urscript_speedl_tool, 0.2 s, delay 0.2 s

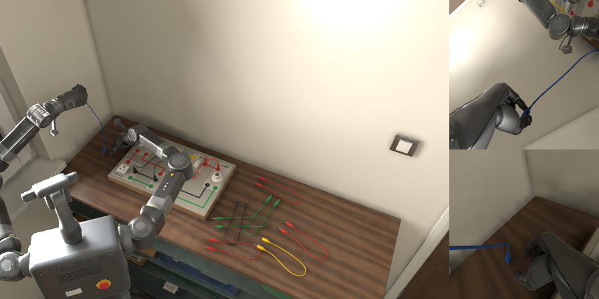R -518 1494 1370, -67 67 -31, -9 35 93, 22, tips 15 21 125, 15 73 126, 6 44 75, -10 40 66, -21 39 60. L -572 1098 1338, -5 9 99, -100 0 -5, 1, tips 16 -34 124, 16 -56 125, 6 -45 62, -10 -43 56, -22 -42 50. Base. Camera 2364, 1 74 68, 100 -2 0

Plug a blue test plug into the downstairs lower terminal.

speedl(in_tool([0.051, 0.003, 0.050, 0.00, 0.03, 0.08]), a=5) # right
rq_move(195) # right
set_thumb([0.000, 0.000, 0.000]) # right
set_index([0.000, 0.000, 0.000]) # right
set_middle([0.000, 0.000, 0.000]) # right
set_ring([0.000, 0.000, 0.000]) # right
set_little([0.000, 0.000, 0.000]) # right
speedl(in_tool([0.000, 0.000, 0.000, 0.00, 0.00, 0.00]), a=5) # left
rq_move(254) # left
set_thumb([0.000, 0.000, 0.000]) # left
set_index([0.000, 0.000, 0.000]) # left
set_middle([0.000, 0.000, 0.000]) # left
set_ring([0.000, 0.000, 0.000]) # left
set_little([0.000, 0.000, 0.000]) # left
set_base([0.000, 0.000, 0.00])
